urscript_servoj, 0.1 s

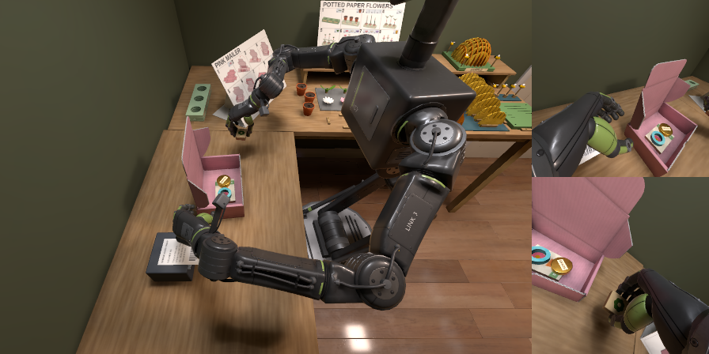R joints 60 47 -68 126 35 -94 77, 456 -173 908, 2 -2 -100, 99 -16 2, 33, tips 15 19 125, 21 67 126, 4 67 125, -13 66 122, -28 63 109. L joints 58 46 -51 73 111 -57 1, 584 189 957, -20 -69 -70, -94 34 -6, 45, tips 15 -16 125, 21 -76 126, 4 -76 126, -13 -77 121, -27 -78 109. Torso joints 405. Base. Camera 476 556 1533, -11 -63 -77, -99 14 2
servoj([1.0469, 0.8222, -1.1934, 2.1970, 0.6031, -1.6472, 1.3513]) # right
rq_move(167) # right
set_thumb([0.015, 0.019, 0.125]) # right
set_index([0.021, 0.067, 0.126]) # right
set_middle([0.004, 0.067, 0.125]) # right
set_ring([-0.013, 0.066, 0.122]) # right
set_little([-0.028, 0.063, 0.109]) # right
servoj([1.0153, 0.8086, -0.8949, 1.2675, 1.9317, -0.9878, 0.0127]) # left
rq_move(135) # left
set_thumb([0.015, -0.016, 0.125]) # left
set_index([0.021, -0.076, 0.126]) # left
set_middle([0.004, -0.076, 0.126]) # left
set_ring([-0.013, -0.077, 0.121]) # left
set_little([-0.027, -0.078, 0.109]) # left
set_torso([0.405])
set_base([0.000, 0.000, 0.0000])

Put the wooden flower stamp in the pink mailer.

servoj([1.0969, 0.6352, -1.2185, 2.0336, 0.5831, -1.6418, 1.2994]) # right
rq_move(206) # right
set_thumb([0.015, 0.035, 0.122]) # right
set_index([0.021, 0.059, 0.123]) # right
set_middle([0.004, 0.063, 0.124]) # right
set_ring([-0.012, 0.065, 0.122]) # right
set_little([-0.028, 0.064, 0.109]) # right
servoj([1.0197, 0.6933, -0.8695, 1.1005, 2.0131, -0.9804, 0.1364]) # left
rq_move(152) # left
set_thumb([0.015, -0.019, 0.124]) # left
set_index([0.021, -0.074, 0.125]) # left
set_ring([-0.013, -0.077, 0.122]) # left
set_base([0.000, 0.000, -0.0001])
